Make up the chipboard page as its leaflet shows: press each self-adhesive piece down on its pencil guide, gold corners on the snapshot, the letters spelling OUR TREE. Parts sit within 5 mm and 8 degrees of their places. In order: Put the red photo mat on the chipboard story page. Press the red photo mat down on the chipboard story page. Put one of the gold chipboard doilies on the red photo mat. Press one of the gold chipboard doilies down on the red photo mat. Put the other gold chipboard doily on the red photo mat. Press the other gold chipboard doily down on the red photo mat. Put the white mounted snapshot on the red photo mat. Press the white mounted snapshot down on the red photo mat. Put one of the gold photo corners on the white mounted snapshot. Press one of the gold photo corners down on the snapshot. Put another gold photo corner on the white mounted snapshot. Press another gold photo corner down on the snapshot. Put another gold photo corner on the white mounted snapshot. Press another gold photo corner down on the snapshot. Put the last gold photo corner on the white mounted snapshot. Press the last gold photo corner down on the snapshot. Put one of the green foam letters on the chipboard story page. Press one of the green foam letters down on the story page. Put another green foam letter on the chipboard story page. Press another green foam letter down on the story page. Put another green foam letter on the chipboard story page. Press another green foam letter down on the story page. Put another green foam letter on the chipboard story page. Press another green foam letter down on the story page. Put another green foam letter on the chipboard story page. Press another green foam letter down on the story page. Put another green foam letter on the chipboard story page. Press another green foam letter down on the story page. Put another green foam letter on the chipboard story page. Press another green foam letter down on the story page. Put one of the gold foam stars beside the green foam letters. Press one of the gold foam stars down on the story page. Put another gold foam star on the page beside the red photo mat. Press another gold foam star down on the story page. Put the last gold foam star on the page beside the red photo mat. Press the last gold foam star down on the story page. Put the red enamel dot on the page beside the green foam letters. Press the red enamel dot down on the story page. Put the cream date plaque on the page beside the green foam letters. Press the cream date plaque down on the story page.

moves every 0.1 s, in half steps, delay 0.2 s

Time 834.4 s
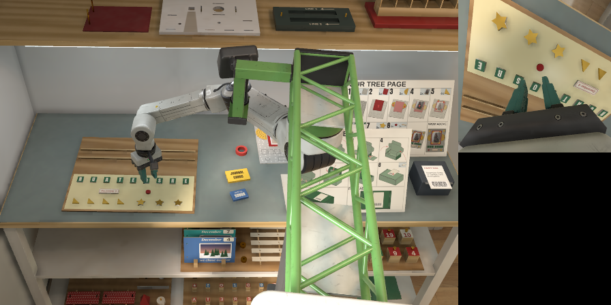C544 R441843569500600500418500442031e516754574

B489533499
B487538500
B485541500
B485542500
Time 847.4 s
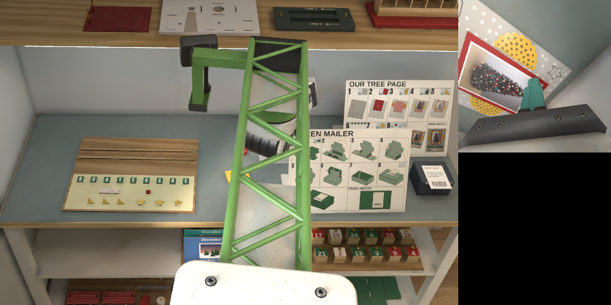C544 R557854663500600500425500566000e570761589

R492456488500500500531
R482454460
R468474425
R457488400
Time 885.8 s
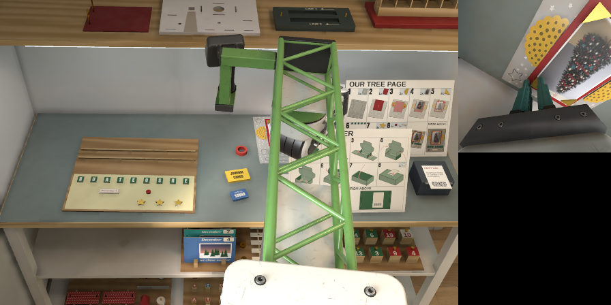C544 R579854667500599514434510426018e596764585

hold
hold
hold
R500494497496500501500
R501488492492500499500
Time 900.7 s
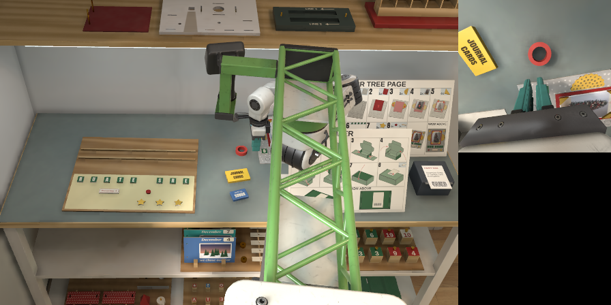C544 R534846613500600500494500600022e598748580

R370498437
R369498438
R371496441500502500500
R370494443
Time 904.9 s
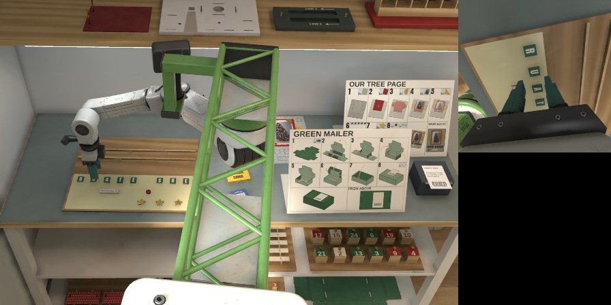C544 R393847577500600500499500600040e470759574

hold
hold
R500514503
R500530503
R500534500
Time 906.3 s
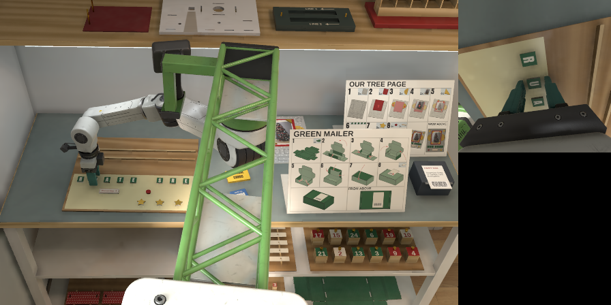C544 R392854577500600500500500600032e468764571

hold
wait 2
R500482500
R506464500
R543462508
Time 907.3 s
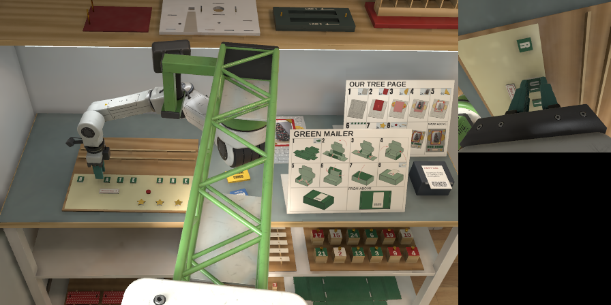C544 R403847579499600501499499600025e483758582

R639500516
R639500513
R638500511499498498500
R638500511
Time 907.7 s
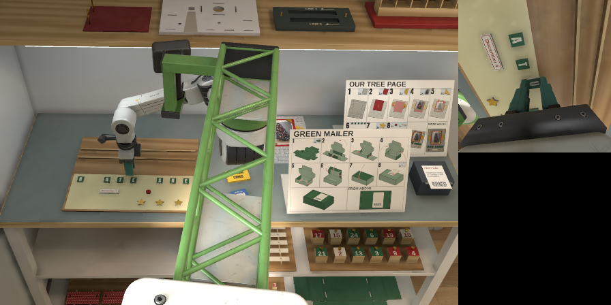C544 R431847582500600500499500600025e510755590

R638500511
R638500511500498500500
R638500514
R638500517
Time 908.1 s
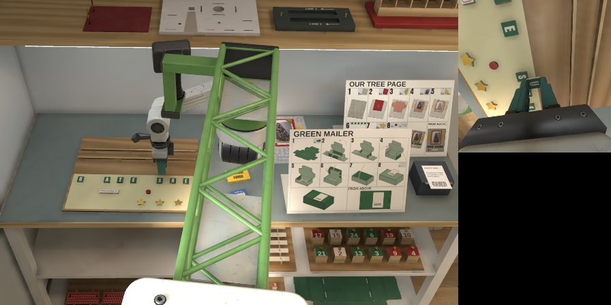C544 R460847585500600500498500600025e537750589

R636500518499498498500
R634500522
R634500528e607478446
R633498536
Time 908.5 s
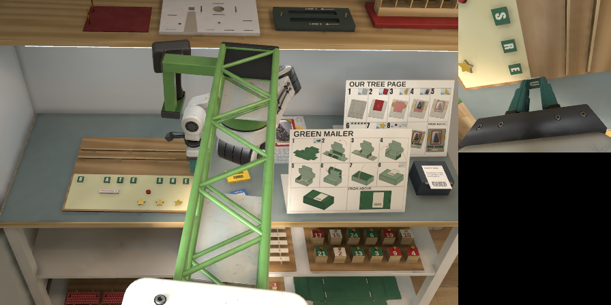C544 R489847588500600500496500600025e562744581

R630500542500498500500
R628500551
R625500557
R621498565
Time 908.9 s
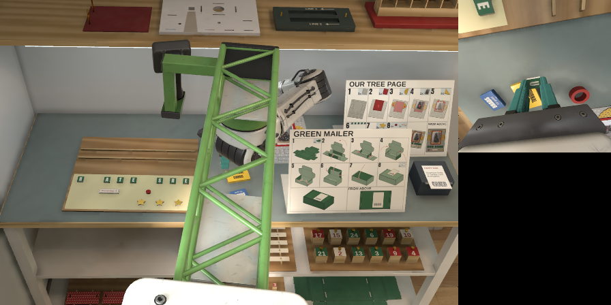C544 R517847595500600500495500600025e581740569

R616498572500498500500
R609500578
R599502579
R574510563502498499500
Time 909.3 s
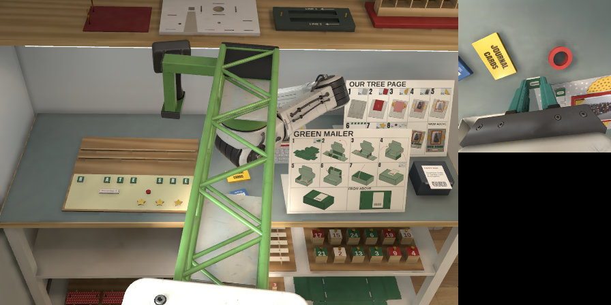C544 R543847609500600499495500600025e589740561

R546518542
R520514520
R505506506
hold
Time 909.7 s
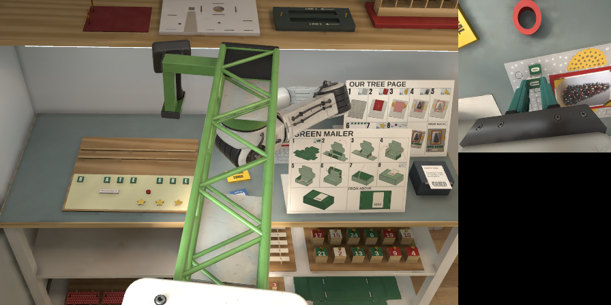C544 R557849621500600500494500600025e588745561

hold
hold
R499512498
R499524496
R500528497
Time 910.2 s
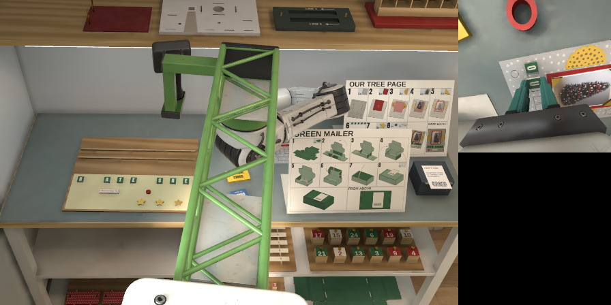C544 R557851621500600500494500600025e588745561

R500520500500500500510
R499510498500500500506
R499502498
R500500500
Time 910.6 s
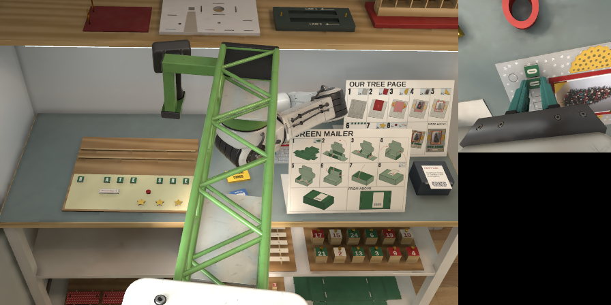C544 R557855621500600500494500600025e587749561

hold
hold
hold
hold
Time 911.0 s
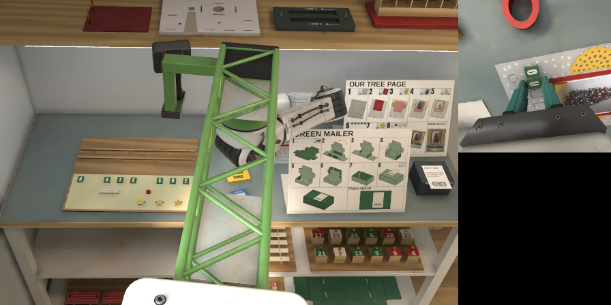C544 R557855621500600500494500600031e587749561

R500492500
R500486500500500500481
hold
hold
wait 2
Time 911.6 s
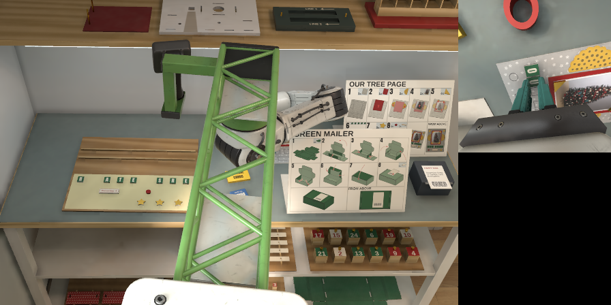C544 R557853621500600500494500600012e588747561

R500508500
R500514500
hold
R500508500
hold
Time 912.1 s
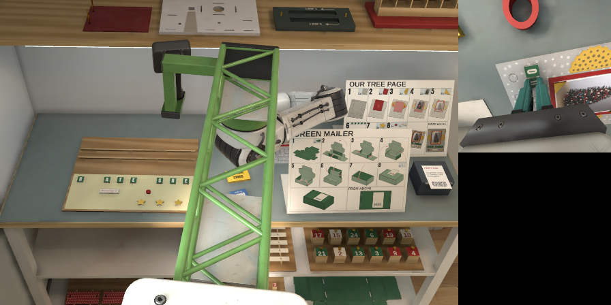C544 R557854621500600500494500600012e587748561

hold
R499480498
R492456491500500500528
R465450462
R436466428
R415484407
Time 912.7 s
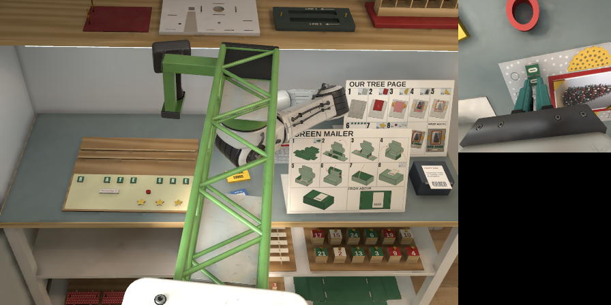C544 R555849619500600500494500600012e589742560

R406494402
R397500404500502500500
R394500409e469504532
R389500416498502501500
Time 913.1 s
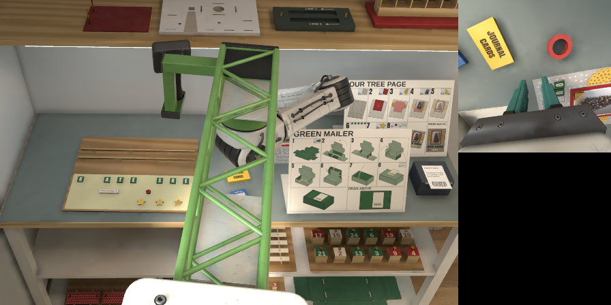C544 R537846601500600500494500600039e588736562

R384500423498502501500
R381500428
R375500433
R373498443500502500500
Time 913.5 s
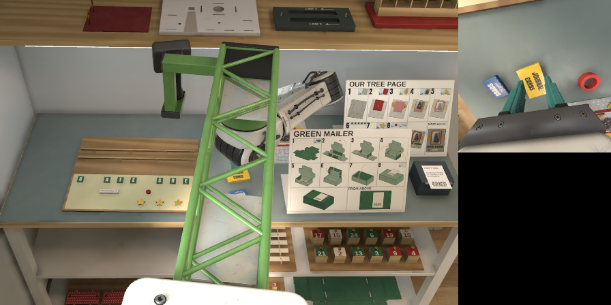C544 R513846584500600500495500600040e577741572

R371498450
R367498458500502500500
R365500465
R363500472500502500500
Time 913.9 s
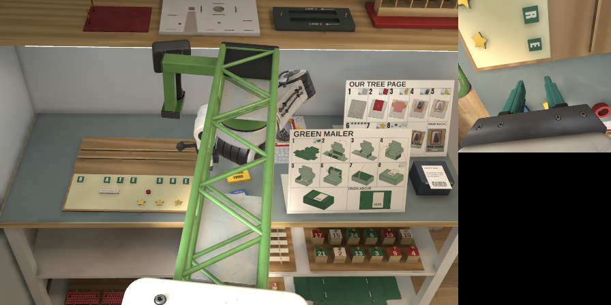C544 R486846572500600500496500600040e555750584

R363500480
R361500487500502500500
R363500493
R362498499
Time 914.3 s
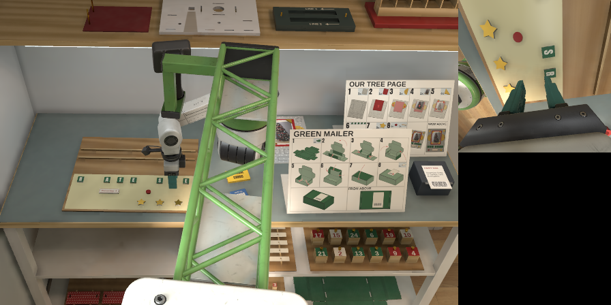C544 R457846567501600500497500600040e527757589

R360498506501502502500
R360500511
R361500516
R362498520
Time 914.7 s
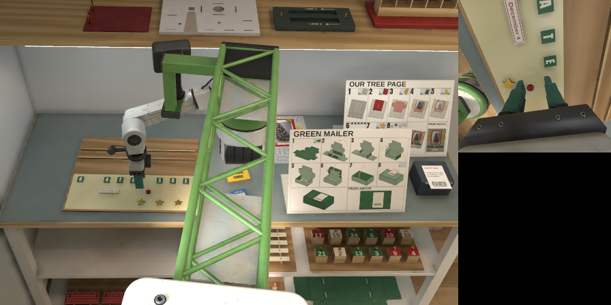C544 R428846568501600500498500600040e499760586

R365498523498502501500
R377500526
R387500528
R404502526
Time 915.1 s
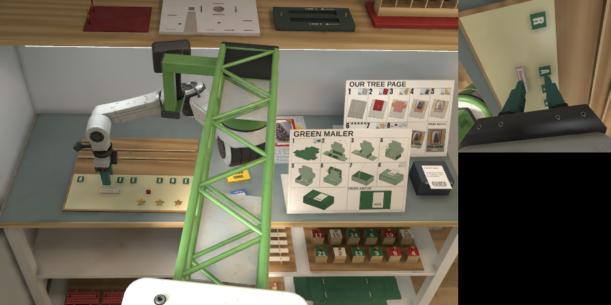C544 R399846572501600499500501600040e474762576

R424506522
R453508516
R479504510
hold
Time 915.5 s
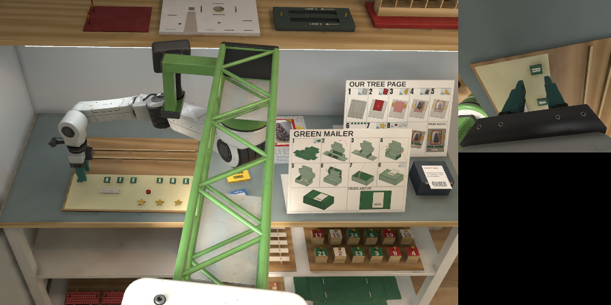C544 R381847576501600499500501600040e456762562

hold
hold
hold
hold
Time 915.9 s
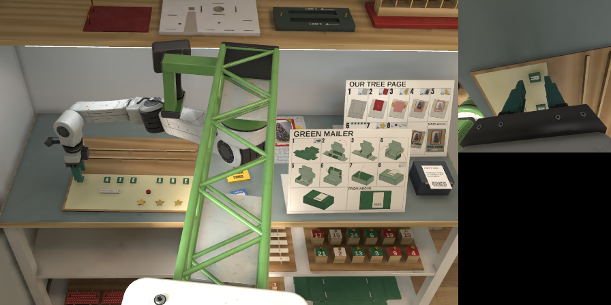C544 R379847577500600499499501600040e456762561

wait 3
R503516500
R503530500
R503534500500502500500
R501524502
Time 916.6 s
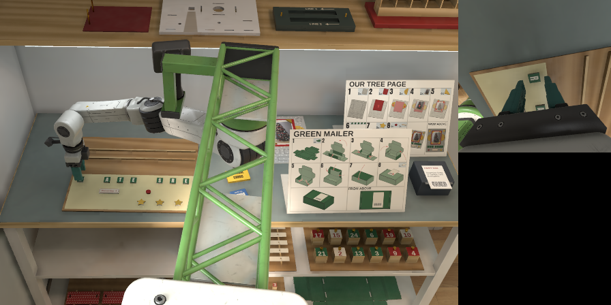C544 R380850577500600499500501600040e456764560

R502514499
hold
hold
R500500500502500499480
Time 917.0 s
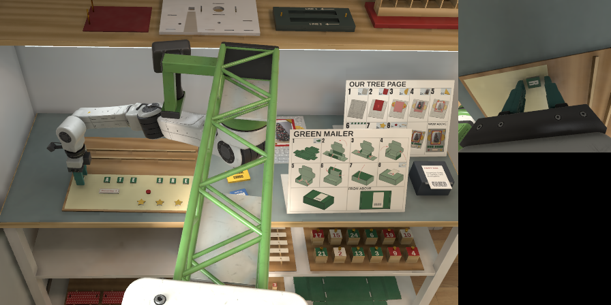C544 R380854577500600499500501600040e455766558

hold
R500498500
hold
hold
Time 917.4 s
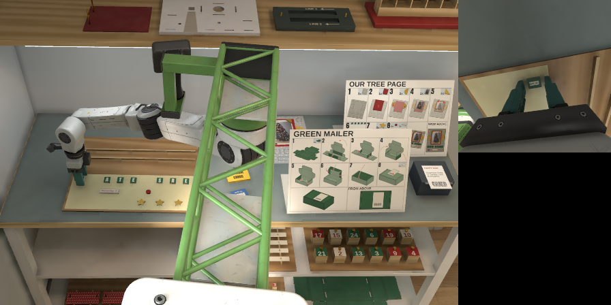C544 R380854577501600500500500600034e454766558

hold
hold
hold
R500480500
R506462500
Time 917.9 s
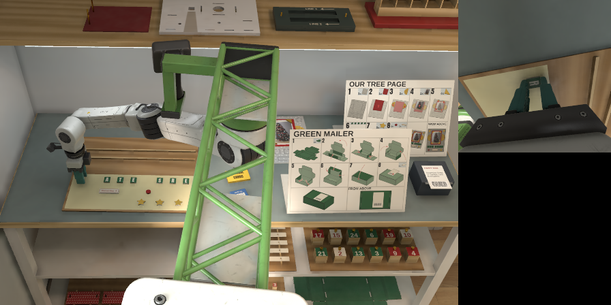C544 R380854577501600500500500600025e454766558

R535462501
R569474501
R598482504498498501500
R620488503e627500581
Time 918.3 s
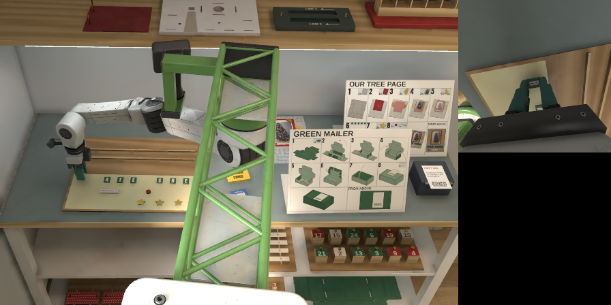C544 R385848577500600501500499600025e465762569

R639494503
R644494503
R644494503
R643494504499498498500
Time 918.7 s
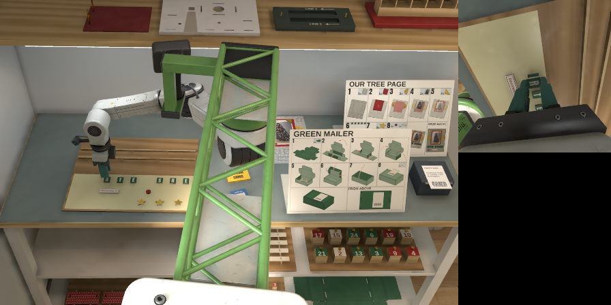C544 R410846578499600500499500600025e492761584

R643496504
R643496504
R641494506
R641494506
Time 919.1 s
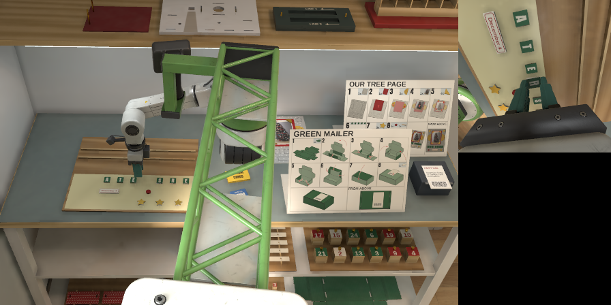C544 R440845578499600500499500600025e521758589

R626494506
R598496504500498500500
R562498502
R528500499
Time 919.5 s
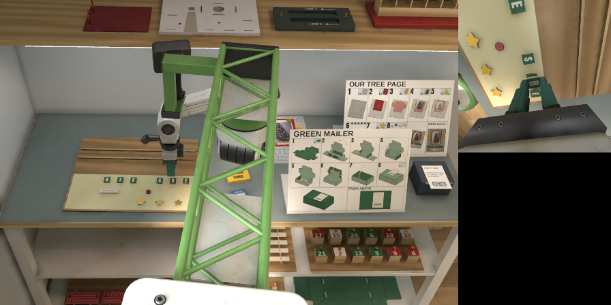C544 R467844579499600500498500600025e546753586

hold
hold
hold
hold
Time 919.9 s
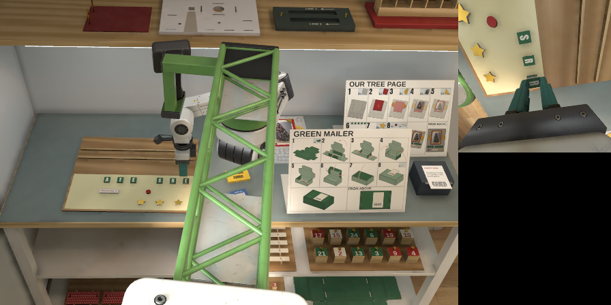C544 R473844579500600500498500600025e549753586

R498498501
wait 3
B500497500
B501487500
B501472500
B502459500
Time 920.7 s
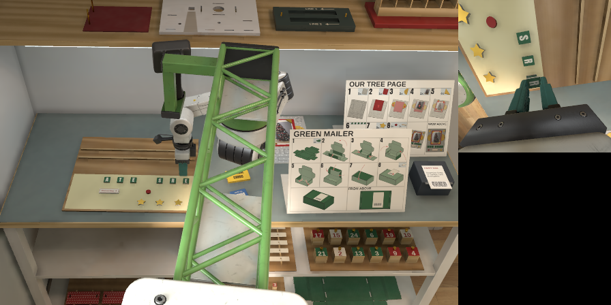C544 R474843579500600500498500600025e551753586

B502451500
R500500500 B502449501
B502451501
B502459500
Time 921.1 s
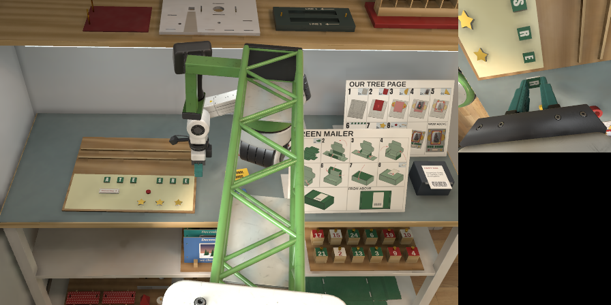C544 R493843578500600500498500600025e571753584

B502471499
B501486500
hold
hold
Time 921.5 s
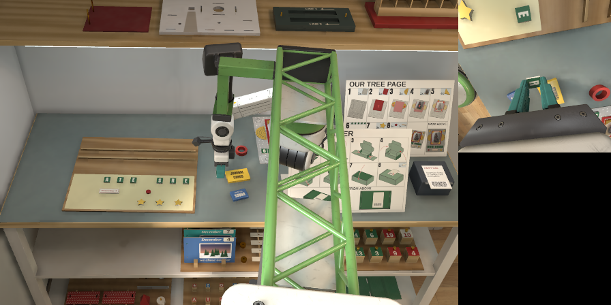C544 R508843578499600500498500600025e584753584

hold
hold
hold
R525500520
